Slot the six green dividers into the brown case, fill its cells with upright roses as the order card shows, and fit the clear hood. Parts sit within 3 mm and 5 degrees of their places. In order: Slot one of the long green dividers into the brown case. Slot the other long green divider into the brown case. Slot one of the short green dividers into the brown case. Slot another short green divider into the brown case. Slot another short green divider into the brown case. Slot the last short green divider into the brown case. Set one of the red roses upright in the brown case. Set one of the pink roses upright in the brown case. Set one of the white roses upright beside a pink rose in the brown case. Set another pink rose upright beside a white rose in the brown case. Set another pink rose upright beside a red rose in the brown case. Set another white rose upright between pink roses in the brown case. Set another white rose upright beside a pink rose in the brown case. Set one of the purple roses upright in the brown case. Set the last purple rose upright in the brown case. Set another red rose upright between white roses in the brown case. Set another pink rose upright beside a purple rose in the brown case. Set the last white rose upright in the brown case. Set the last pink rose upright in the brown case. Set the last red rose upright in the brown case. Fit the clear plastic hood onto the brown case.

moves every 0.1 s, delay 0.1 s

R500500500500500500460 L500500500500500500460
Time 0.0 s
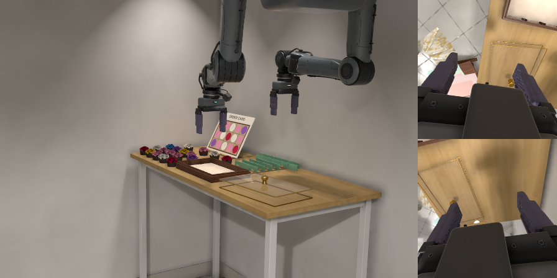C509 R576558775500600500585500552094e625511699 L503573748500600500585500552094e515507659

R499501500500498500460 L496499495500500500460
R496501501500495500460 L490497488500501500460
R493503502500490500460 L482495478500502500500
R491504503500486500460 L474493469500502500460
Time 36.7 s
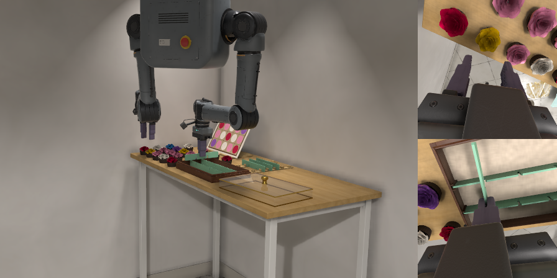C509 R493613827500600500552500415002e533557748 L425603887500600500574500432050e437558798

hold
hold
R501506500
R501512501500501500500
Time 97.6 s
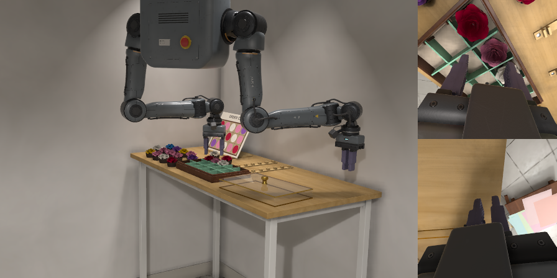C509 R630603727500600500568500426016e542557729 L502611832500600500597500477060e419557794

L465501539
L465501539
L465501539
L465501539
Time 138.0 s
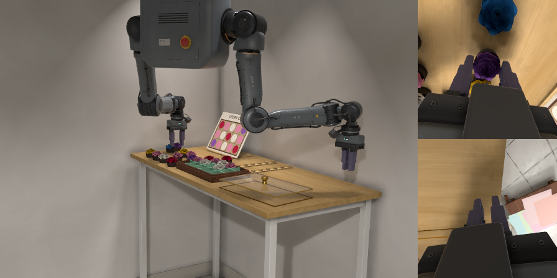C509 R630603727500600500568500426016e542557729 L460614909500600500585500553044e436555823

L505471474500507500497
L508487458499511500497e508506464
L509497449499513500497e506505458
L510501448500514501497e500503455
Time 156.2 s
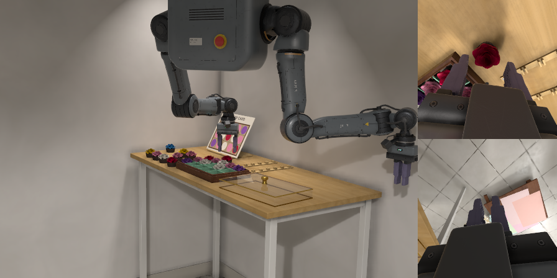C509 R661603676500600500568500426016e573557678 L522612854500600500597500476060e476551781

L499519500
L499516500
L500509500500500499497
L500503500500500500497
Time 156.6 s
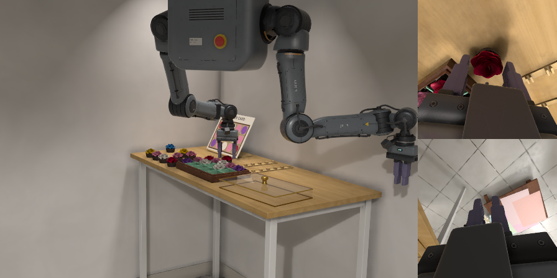C509 R661603676500600500568500426016e573557678 L522620854500600500597500476056e473550783

hold
L500500500500500500497
hold
L500500500500500500497
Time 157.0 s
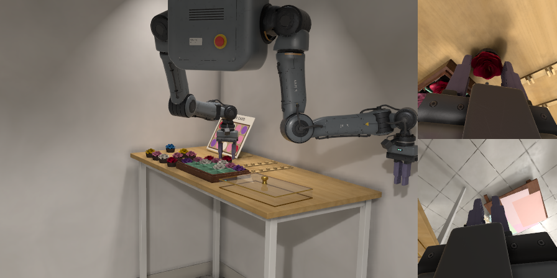C509 R661603675500600500568500426016e573557678 L522620854500600500597500476051e473550783

hold
L500500500500500500497
hold
L500498500500500500497
L501490500500500500497
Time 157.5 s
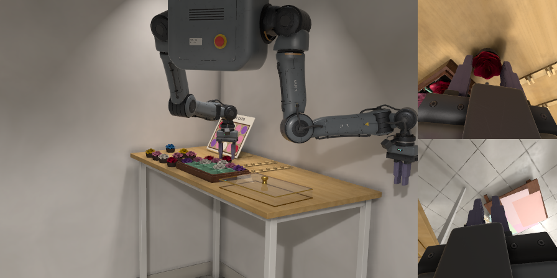C509 R661603675500600500568500426016e573557678 L522620854500600500597500476047e473550783

L501480500500500500497
L500467499500499500497
L499460496500496500497
L496470490500490500497
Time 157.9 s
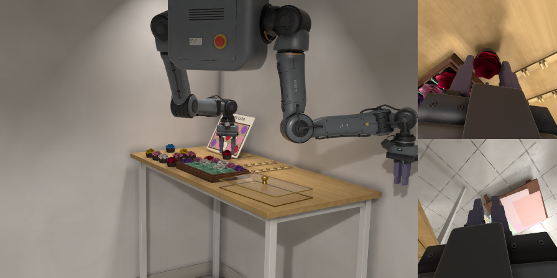C509 R661603676500600500568500426016e573557678 L522611854500600500597500477044e476551780

L493486485499485500497
L492496482499483500497
L493500482500482500497
L494501482500482501497
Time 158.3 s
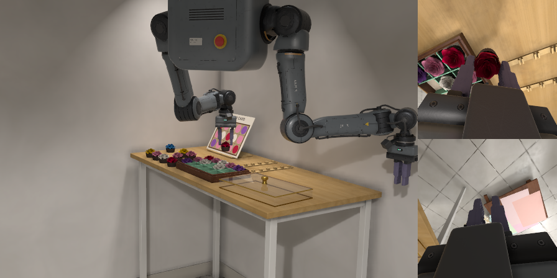C509 R661603675500600500568500426016e573557678 L519603848501600500600499497042e479553771

L493501482500482501497
L493501483500482500497
L493501482500483500497
L493501482500483500497
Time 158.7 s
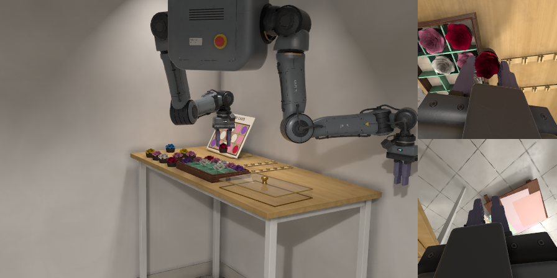C509 R661603675500600500568500426016e573557678 L517603840500600500597500525039e475556762

L493501482500482500497
L493501482500482500497e494502482
L493500483500482500497e494502483
L493500483500482500497
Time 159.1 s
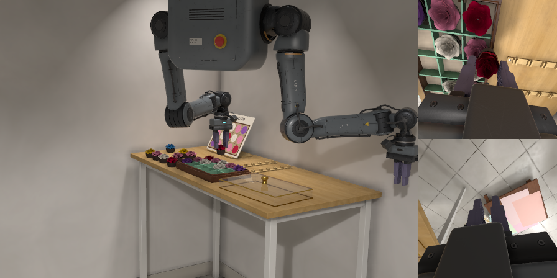C509 R661603675500600500568500426016e573557678 L513603832500600500586500550037e472557754

L493501482500483500497
L493501482499483500497
L493501482499482500497
L493501483500482500497
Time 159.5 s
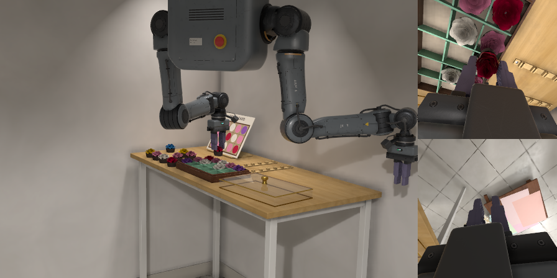C509 R661603675500600500568500426016e573557677 L510604824500600500569500572035e467558746

L493501483500483500497
L493501483500483500497
L493500483500483500497
L493500484500484500497
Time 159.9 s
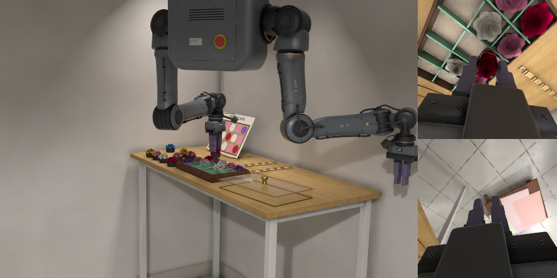C509 R661603675500600500568500426016e573557677 L507604816500600500547500588034e461557739

L495501487500487500497
L497501491500491500497
L497500494500493500497
L498500495500496500497
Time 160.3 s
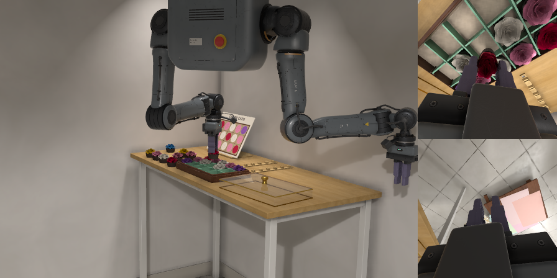C509 R661603675500600500568500426016e573557677 L505604810500600500528500596033e456557735

L499500497500498500497
L500500499500499500497
L500500500500499500497
L500500500500500500497
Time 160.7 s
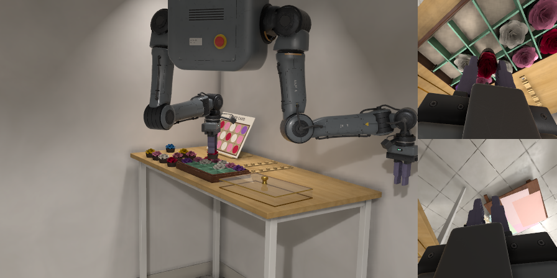C509 R661603675500600500568500426016e573557677 L505604809500600500524500597032e455556734

L500500500500500500497
L500500500500500500497
L500500500500500500497
L500501500500500500497
L499508500500500500497
L498516501500500500497
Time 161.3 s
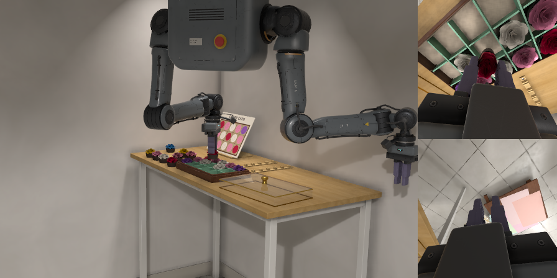C509 R661603675500600500568500426016e573557677 L505605809500600500524500597031e454556734

L498523501500500500497
L499527500500500500497
L500523500500500500497
L500516500
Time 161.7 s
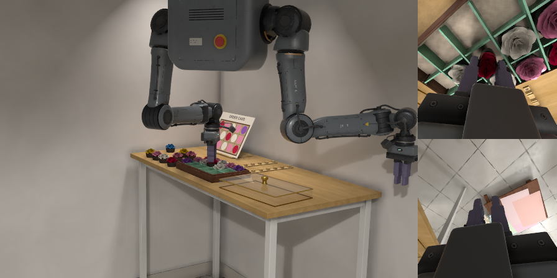C509 R661603675500600500568500426016e573557677 L504615809500600500524500597030e453556734

L500508500500500500497
hold
hold
L500501500500500500529
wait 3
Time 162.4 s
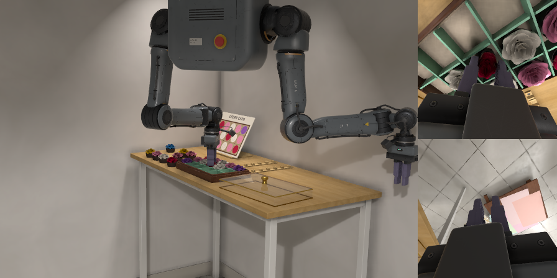C509 R661603675500600500568500426016e573557678 L504618809500600500523500597030e452556735

hold
hold
hold
hold
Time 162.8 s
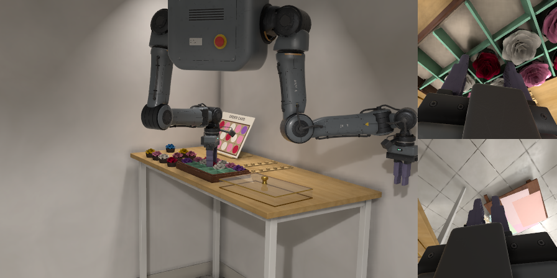C509 R661603676500600500568500426016e573557678 L504618809500600500523500597059e452556735

L500494500
L500484500
L495481507
L486485521
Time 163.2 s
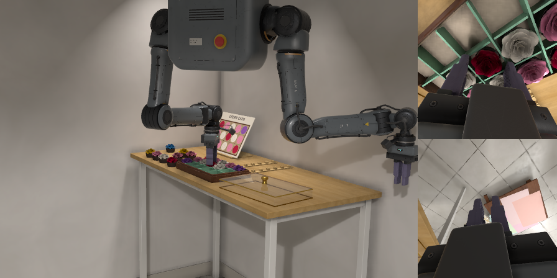C509 R661603675500600500568500426016e573557677 L504615809500600500524500597059e453556735

L478491534
L473497542
L471500545
L470501545
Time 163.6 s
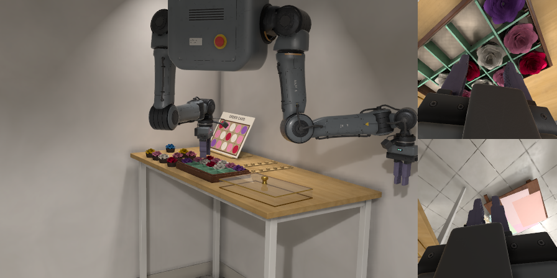C509 R661603675500600500568500426016e573557678 L495611822500600500524500597059e459557739

L469501545
L469501545
L470501545
L470501545
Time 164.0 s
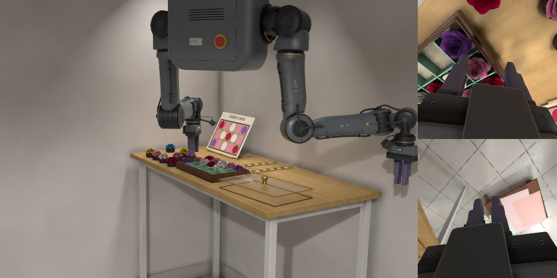C509 R661603675500600500568500426016e573557678 L481611842500600499524500597059e464558754

L472500542
L474500538
L479501531
L485501522
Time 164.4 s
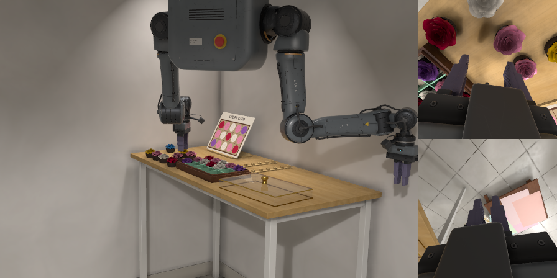C509 R661603676500600500568500426016e573557678 L469612861500600500524500597059e463555771

L490500514
L494500509
L497500505
hold
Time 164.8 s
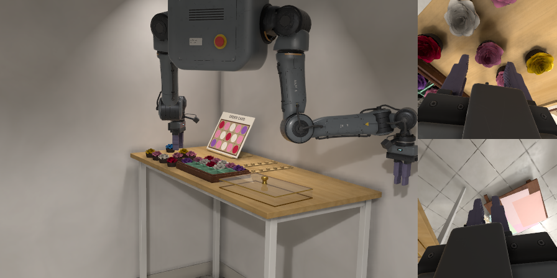C509 R661603675500600500568500426016e573557678 L463612868500600500524500597059e462553778

hold
hold
L500509500500500500497
L499518500
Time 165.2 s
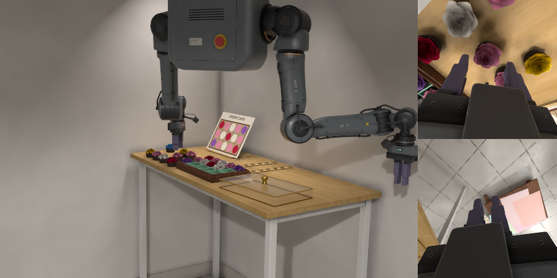C509 R661603675500600500568500426016e573557677 L463612868500600500524500597059e461553778

L499519500
L500516500e495499503
L500509500e495499502
L499502500500500500497
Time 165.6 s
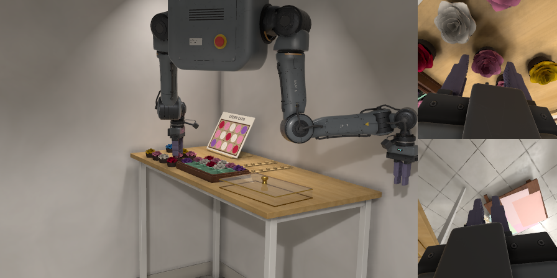C509 R661603675500600500568500426016e573557677 L463620868500600500523500597056e460553779

hold
L501500500500500500497
hold
L500500500500500500497
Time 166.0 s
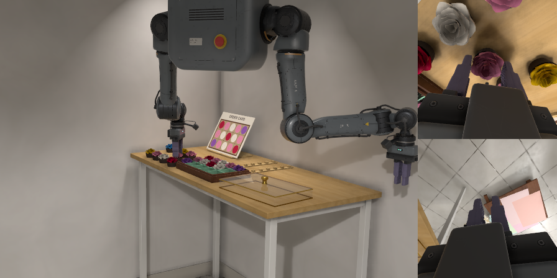C509 R661603675500600500568500426016e573557677 L463620868500600500523500597050e459553780

hold
L500500500500500500497
hold
L500498500500500500497
L500489500500500500497
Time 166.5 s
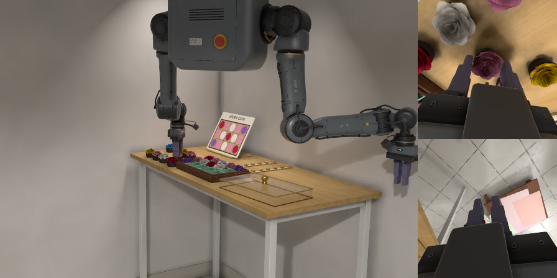C509 R661603675500600500568500426016e573557678 L463620869500600500523500597047e459553780

L501479499500501500497
L503466496500500500497
L506459490500500500497
L516471476500500500497
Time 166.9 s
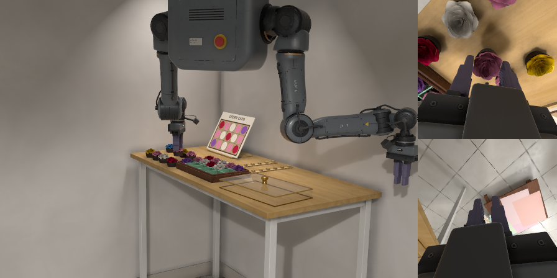C509 R661603676500600500568500426016e573557678 L463611868500600500524500597044e461553778

L525488462500500500497
L529499454499500500497
L530501453499500500497
L530501455500500500497
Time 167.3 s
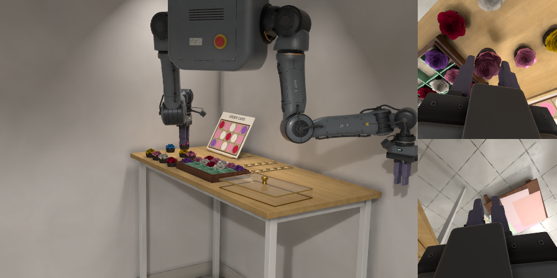C509 R661603675500600500568500426016e573557677 L473603853500600500524500597042e466557764

L530501454500500500497
L529502454499500500497e498500463
L529502455499500499497
L530501455500500499497
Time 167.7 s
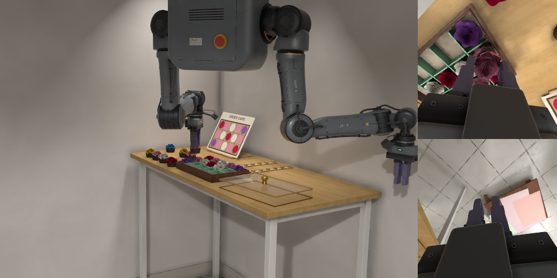C509 R661603675500600500568500426016e573557677 L487603833499600500524500597040e465558746

L530501455500500500497
L529501455499500500497
L529501455499500500497
L529501455500500500497
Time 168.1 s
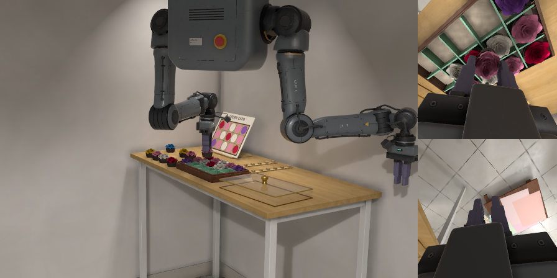C509 R661603675500600500568500426016e573557677 L502604810500600500524500597037e455556732

L529501456500500499497
L526501460500500499497e486498498
L523501466499500500497e490499502
L518501474499500500497e493499505
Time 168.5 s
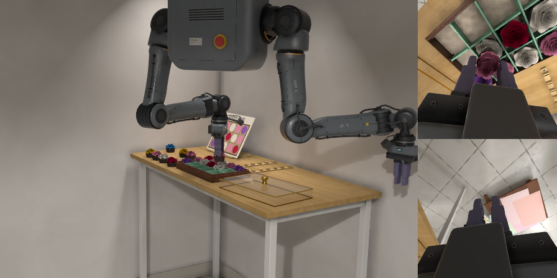C509 R661603675500600500568500426016e573558677 L513604793500600501524499597036e448555731

L512501482500500500497e495499504
L507500489500500500497e498500502
L505500494500500499497
L503500498500500499497
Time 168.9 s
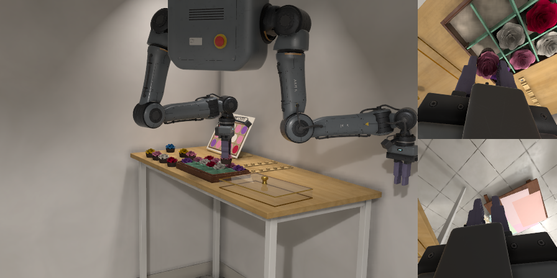C509 R661603675500600500568500426016e573557678 L519604784499600500524500597034e445555733

L500500500499500500497
L500500500499500500497
L500500500500500500497
L500500500500500500497
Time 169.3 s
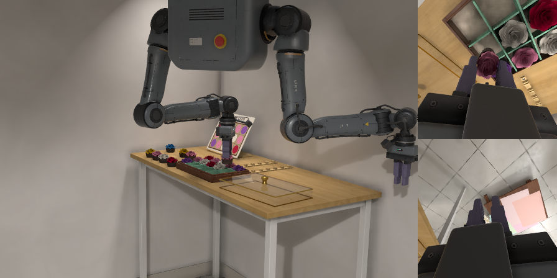C509 R661603676500600500568500426016e573557678 L520604783500600500524500597033e445555733

L500500500500500500497
L500501500500500500497
L500508501500500500497
L499516501500500500497
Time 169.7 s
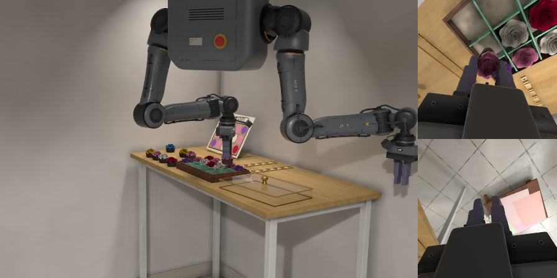C509 R661603675500600500568500426016e573557678 L520604783500600500524500597032e445555733

L499523500500500500497
L500526500501500500497
L500523500501500500497
L500516500500500500497
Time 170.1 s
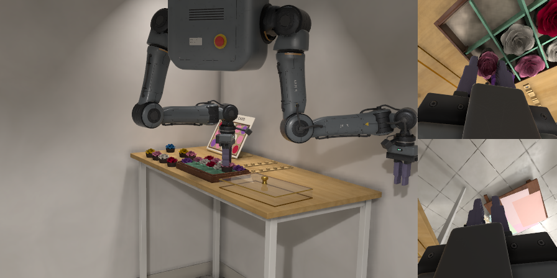C509 R661603675500600500568500426016e573557678 L520615784500600500524500597031e443555737

L500508500500500500497
L500502500500500500497
hold
L500501499500500500497
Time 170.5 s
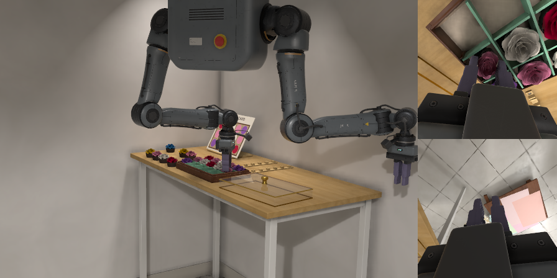C509 R661603675500600500568500426016e573557678 L519618784500600500524500597031e443555737

L500501499500500500529
hold
hold
hold
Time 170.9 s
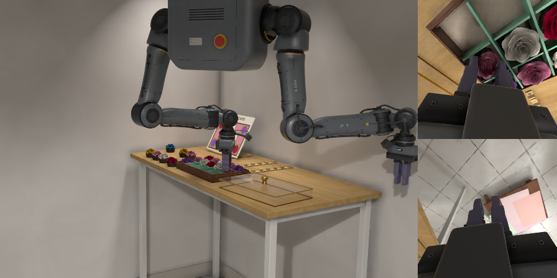C509 R661603676500600500568500426016e573557678 L519618783500600500524500597043e442555737

hold
hold
L500498500
L500490501
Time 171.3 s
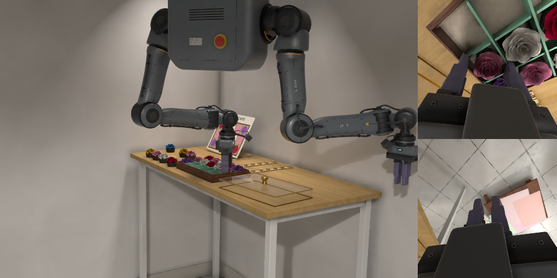C509 R661603675500600500568500426016e573557678 L519618783500600500524500597060e442555737

L499482503
L495482514
L489486528
L484493539
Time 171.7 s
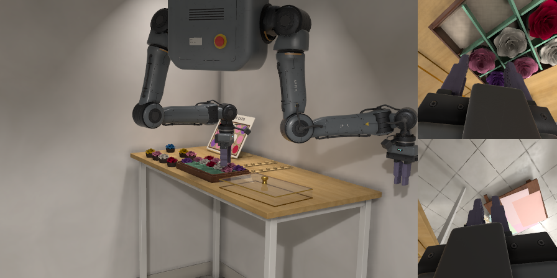C509 R661603675500600500568500426016e573557678 L518612788500600500524500597060e444555735

L480499545
L480501548
L480500549
L480500549
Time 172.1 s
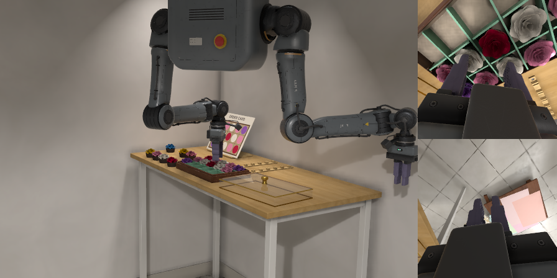C509 R661603675500600500568500426016e573557678 L509611808500600500524500597060e454556735

L480501548
L480501548
L480500548
L480500548
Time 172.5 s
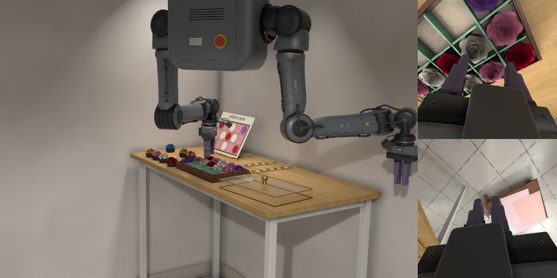C509 R661603675500600500568500426016e573557678 L500611829500600500524500597060e463558745

L480500548
L479501548
L480501548
L480500548
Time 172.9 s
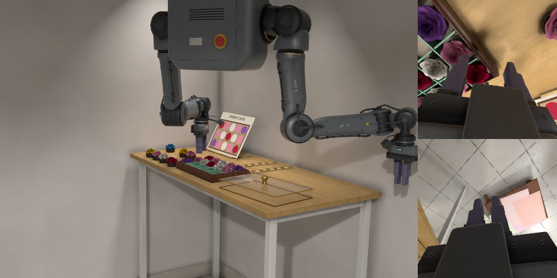C509 R661603675500600500568500426016e573557678 L490612851500600500524500597060e466557762

L480500547
L482500542
L485500535
L489500526
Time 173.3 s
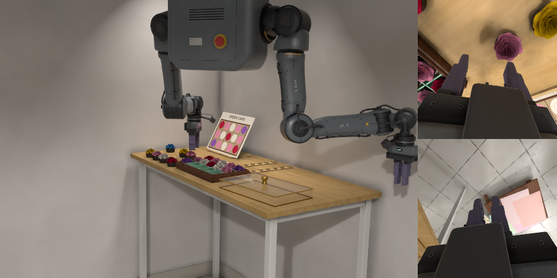C509 R661603676500600500568500426016e573557678 L482612870500600500524500597060e466552780

L492500518
L495501511
L498500507
L499500503
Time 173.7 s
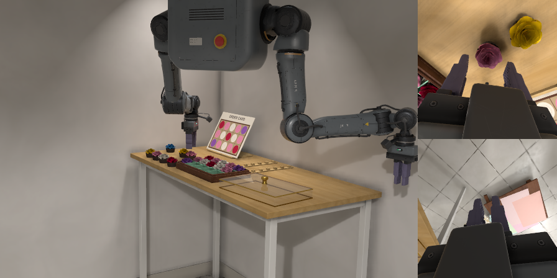C509 R661603676500600500568500426016e573557678 L479612878500600500524500597060e465548789

hold
hold
L501509499500500500497e496498504
L501518500e495498505
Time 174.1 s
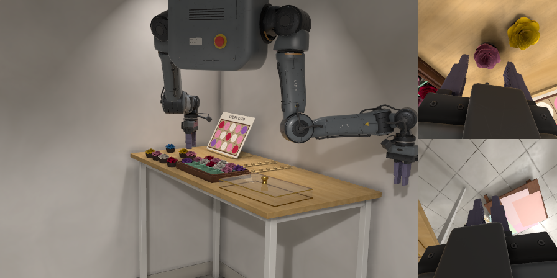C509 R661603675500600500568500426016e573557678 L479612878500600500524500597060e465548789

L500519500e497498504
L501516500
L501509500
L500502500500500500497
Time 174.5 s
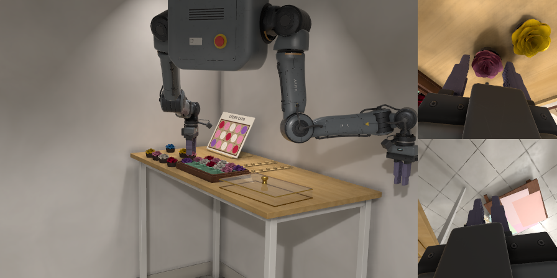C509 R661603675500600500568500426016e573557678 L479620878500600500524500597057e463547792

hold
L500500500500500500497
hold
L500500500500500500497
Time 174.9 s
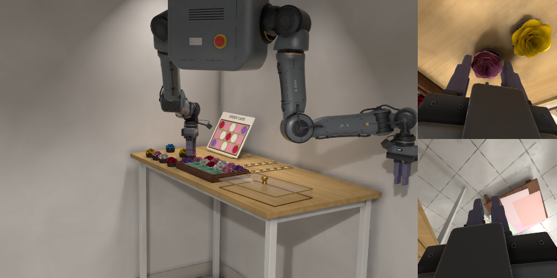C509 R661603675500600500568500426016e573557678 L479620878500600500524500597051e463547792

hold
L500500500500500500497
hold
L500498500500500500497
L500489500500500500497
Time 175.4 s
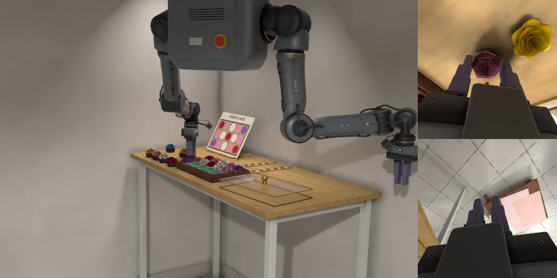C509 R661603675500600500568500426016e573557678 L479620878500600500524500597047e463547792

L500479499500500500497
L500466496500500500497
L501460489500500500497
L502472472500500500497
